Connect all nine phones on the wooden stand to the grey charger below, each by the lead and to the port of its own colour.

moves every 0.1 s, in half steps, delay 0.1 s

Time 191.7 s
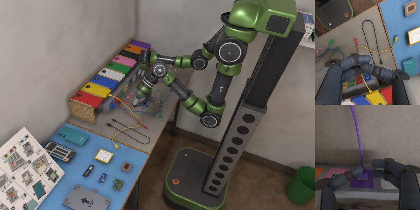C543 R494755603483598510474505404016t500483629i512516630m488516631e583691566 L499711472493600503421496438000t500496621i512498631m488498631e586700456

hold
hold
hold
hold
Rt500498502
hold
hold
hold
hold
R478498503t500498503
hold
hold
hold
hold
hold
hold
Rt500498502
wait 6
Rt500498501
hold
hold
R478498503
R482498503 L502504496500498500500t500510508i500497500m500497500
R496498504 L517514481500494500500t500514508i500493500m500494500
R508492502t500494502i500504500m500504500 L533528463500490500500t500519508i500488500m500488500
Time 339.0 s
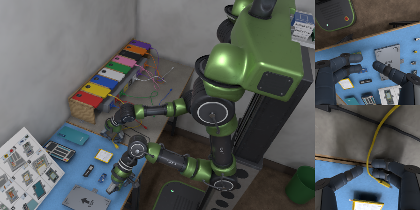C543 R462764457495600494599504487012t500485630i512514630m488514631e567697474 L483734373493600502433497426018t500518629i512483631m488483631e582695370

Rt500505500i500495500m500495500
Rt500505500i500495500m500495500
Rt500505500i500495500m500495500
Rt500505500i500495500m500494500
Rt500505500i500495500m500494499
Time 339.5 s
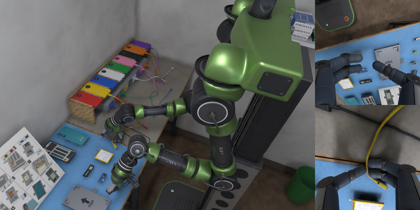C543 R462764457495600494599504487001t500490630i512508631m488508631e567697474 L483734373493600502433497426018t500518629i512483631m488483631e582695370

Rt500506500i500495500m500494499
Rt500501499i500494499m500494499
Rt500503498i500498498m500497498
R506504500t500505497i500496497m500496497
Rt500507497m500496497
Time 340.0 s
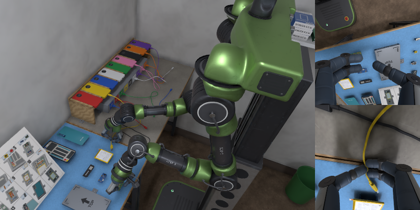C543 R462763457495600494599504487000t500490630i512505631m488504632e567697474 L483734373493600502433497426018t500518629i512483631m488483631e582695370

hold
hold
hold
hold
hold
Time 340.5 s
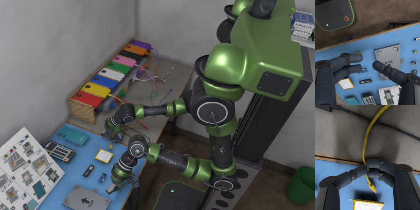C543 R462763457495600494599504487000t500492630i512505631m488505632e567697474 L483734373493600502433497426018t500518629i512483631m488483631e582695370

hold
R510484506500502500500t500506496m500495497
R517464515500504498500t500507496i500495497
R531438527498510500500
R547422538498516500500
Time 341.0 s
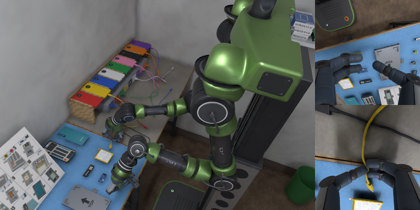C543 R464760459495600494599504486000t500492630i512505631m488504631e569698475 L483734373493600502433497426018t500518629i512483631m488483631e582695370

R564420549500524500500
R578424555500530498500
R588434562500536498500
R593444566500540498500
R591454570500544500500
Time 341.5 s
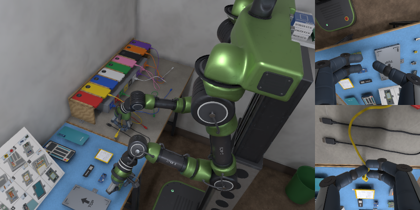C543 R478745469494600494594503467000t500492630i512505631m488504631e584700478 L483733373493600502433497426018t500518629i512483631m488483631e582695370

R585462573500548500500
R575470575502550500500
R567476577502550498500
R559482574502550498500
R555486574500550498500
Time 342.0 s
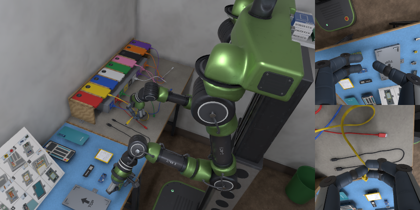C543 R494738484493600496578503437000t500492630i512505631m488504631e597700479 L483733373493600502433497426018t500518629i512483631m488483631e582695370

R549492576500550500500
R545494578500550500500
R539498578502550500500
R535500577502550498500
R531504579502552498500
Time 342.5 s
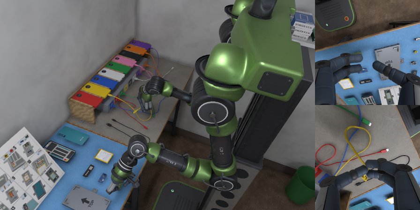C543 R503737500492600499551503414000t500492630i512505631m488504631e600700478 L483733373493600502433497426018t500518629i512483631m488483631e582695370

R527506581500552500500
R523510583500550500500
R521512583502550500500
R517514583502550498500
R515514583502550498500
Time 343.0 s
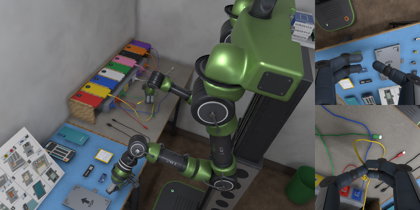C543 R508739517492600501517503401000t500492630i512505631m488504631e596700477 L483733373493600502433497426018t500518629i512483631m488483631e582695370

R513516585500550500500
R511518584502550500500
R507520584502552500500
R503522584502552500500
R499526584500550500500
